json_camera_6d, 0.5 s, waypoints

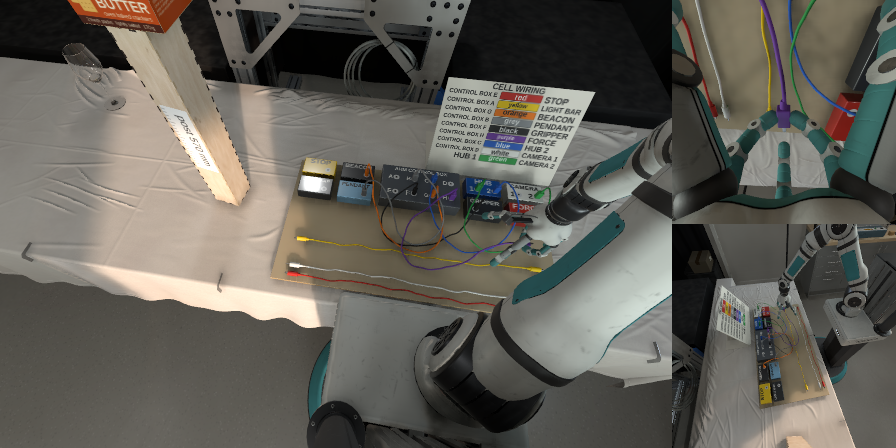R 503 50 818, 2 47 88, 85 -47 23, 113, tips 0 -118 127, 112 -37 129, 10 9 144, -36 50 147, -12 -6 144. Base. Camera 870, 0 -47 -88
{"arm": {"position": [0.503, 0.050, 0.818], "rotation": [-0.525, -0.744, 0.414, 0.851, -0.473, 0.230], "gripper": 0.113, "thumb": [0.000, -0.118, 0.127], "index": [0.112, -0.037, 0.129], "middle": [0.010, 0.009, 0.144], "ring": [-0.036, 0.050, 0.147], "little": [-0.012, -0.006, 0.144]}, "base": [0.000, 0.000, 0.000]}

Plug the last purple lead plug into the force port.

{"arm": {"position": [0.642, -0.038, 0.855], "rotation": [-0.457, -0.793, 0.402, 0.889, -0.392, 0.236], "gripper": 0.098, "thumb": [0.000, -0.118, 0.127], "index": [0.112, -0.037, 0.129], "middle": [0.000, 0.002, 0.136], "ring": [-0.036, 0.050, 0.147], "little": [-0.001, 0.000, 0.137]}, "base": [0.000, 0.000, 0.000]}
